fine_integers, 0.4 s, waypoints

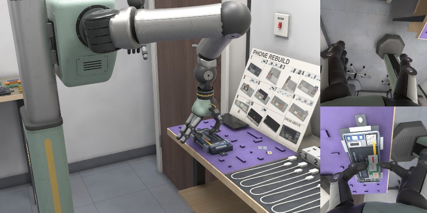R 422 -180 43, 0 0 -100, -100 1 0, 25, tips 0 -23 129, 23 102 130, 0 20 130, -23 96 135. L 379 349 255, 0 0 -100, 0 -100 0, 126, tips 0 76 145, 23 -74 147, 0 -74 147, -23 -74 147. Base. Camera -225 -1324 632, 36 87 -34, 92 -40 -4
42211,-17989,4255,-22099,22303,-13,2515,0,-2267,12905,2303,10188,12959,0,2018,13033,-2303,9604,13486,37939,34901,25451,-31416,-15,39,12610,0,7574,14486,2303,-7403,14656,0,-7403,14656,-2303,-7403,14656,0,0,0

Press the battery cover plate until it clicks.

42240,-18041,3928,-22064,22323,-14,1260,0,-1756,12904,2303,10234,12911,0,1281,13036,-2303,10247,12903,37933,34890,25456,-31407,-14,36,12610,0,7574,14486,2303,-7403,14656,0,-7403,14656,-2303,-7403,14656,0,12,2
